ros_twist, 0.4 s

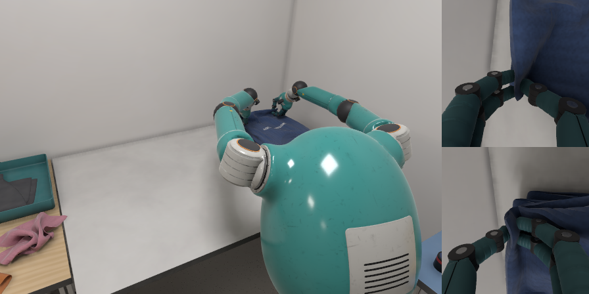R 840 -235 906, 67 15 -73, -71 -17 -68, 2, tips 0 -11 145, 12 8 145, -12 7 145. L 795 -23 903, 67 -10 -74, -73 -27 -63, 1, tips 0 13 144, 12 -6 146, -12 -4 147. Base. Camera -564 496 1531, 84 -26 -48, -28 -96 3

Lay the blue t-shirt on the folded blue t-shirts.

right_twist: {linear: {x: 0.012, y: 0.003, z: -0.010}, angular: {x: 0.00, y: -0.03, z: 0.00}}
right_gripper: {position: 0.000}
right_thumb: {thumb_x: 0.000, thumb_y: 0.000, thumb_z: 0.000}
right_index: {index_x: 0.000, index_y: 0.000, index_z: 0.000}
right_middle: {middle_x: 0.000, middle_y: 0.000, middle_z: 0.000}
left_twist: {linear: {x: 0.014, y: 0.001, z: -0.005}, angular: {x: 0.00, y: -0.03, z: 0.00}}
left_gripper: {position: 0.000}
left_thumb: {thumb_x: 0.000, thumb_y: 0.000, thumb_z: 0.000}
left_index: {index_x: 0.000, index_y: 0.000, index_z: 0.000}
left_middle: {middle_x: 0.000, middle_y: 0.000, middle_z: 0.000}
cmd_vel: {linear: {x: 0.000, y: 0.000}, angular: {z: 0.000}}
